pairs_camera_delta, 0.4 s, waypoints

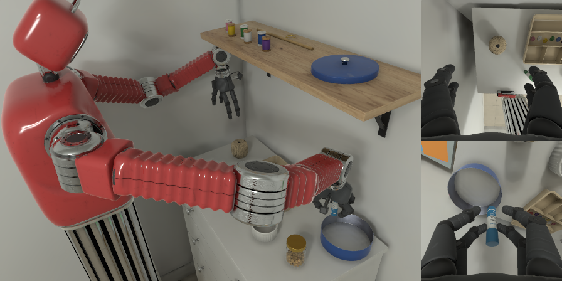R 377 201 993, 28 60 75, -83 -23 50, 36, tips 18 -26 147, 18 26 147, -18 14 144, -18 -14 144. L 63 -140 1381, 10 83 55, 44 46 -77, 126, tips 18 74 147, 18 -74 147, -18 -74 147, -18 74 147. Camera 902, -10 -83 -55

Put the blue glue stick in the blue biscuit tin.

R: position x=+38 y=+36 z=-8 rotation rx=-0.1 ry=+1.3 rz=+0.1 grip=+1 thumb thumb_x=+0 thumb_y=-1 thumb_z=+0 index index_x=+0 index_y=+1 index_z=+0 middle middle_x=+0 middle_y=-15 middle_z=-7 ring ring_x=+0 ring_y=+15 ring_z=-7 | L: position x=+0 y=+0 z=+0
